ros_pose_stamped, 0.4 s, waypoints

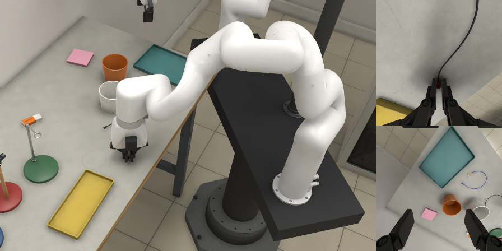R 415 -275 236, 0 0 -100, 0 100 0, 89. L 553 156 27, 0 0 -100, -100 9 0, 10. Camera 759 1096 1198, -26 -63 -73, -96 27 10
right_pose: {position: {x: 0.4153, y: -0.2746, z: 0.2355}, orientation: {x: 0.000, y: 1.000, z: 0.000, w: 0.000}}
right_gripper: {position: 0.0890}
left_pose: {position: {x: 0.5530, y: 0.1564, z: 0.0266}, orientation: {x: -0.675, y: 0.738, z: 0.001, w: 0.001}}
left_gripper: {position: 0.0095}

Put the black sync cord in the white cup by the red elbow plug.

left_pose: {position: {x: 0.5759, y: 0.0859, z: 0.1606}, orientation: {x: -0.672, y: 0.738, z: -0.065, w: 0.010}}
left_gripper: {position: 0.0000}
